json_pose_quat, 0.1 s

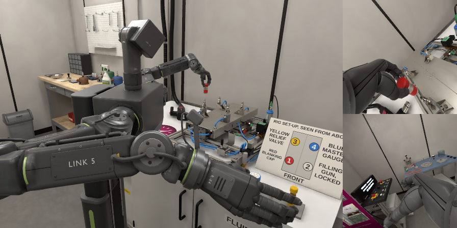R 453 -410 404, 67 61 -42, 67 -74 0, 81, tips 13 -10 103, 18 89 104, 3 90 105, -11 90 102, -24 88 86. L 253 710 339, 10 14 -99, -58 -80 -17, 26, tips 14 -19 105, 20 -57 105, 6 -58 105, -9 -36 47, -18 -35 43. Base. Camera 370 -769 650, -21 92 -33, 97 23 0
{"right": {"position": [0.453, -0.410, 0.404], "rotation": [0.191, -0.788, -0.303, -0.501], "gripper": 0.081, "thumb": [0.013, -0.010, 0.103], "index": [0.018, 0.089, 0.104], "middle": [0.003, 0.090, 0.105], "ring": [-0.011, 0.090, 0.102], "little": [-0.024, 0.088, 0.086]}, "left": {"position": [0.253, 0.710, 0.339], "rotation": [0.082, -0.947, 0.309, -0.026], "gripper": 0.026, "thumb": [0.014, -0.019, 0.105], "index": [0.020, -0.057, 0.105], "middle": [0.006, -0.058, 0.105], "ring": [-0.009, -0.036, 0.047], "little": [-0.018, -0.035, 0.043]}, "base": [0.000, 0.000, 0.000]}

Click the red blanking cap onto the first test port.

{"right": {"rotation": [0.192, -0.788, -0.303, -0.501]}, "left": {"position": [0.250, 0.707, 0.321], "rotation": [0.074, -0.948, 0.309, -0.023], "gripper": 0.011, "thumb": [0.015, -0.037, 0.100], "index": [0.019, -0.050, 0.103], "middle": [0.005, -0.048, 0.102]}}
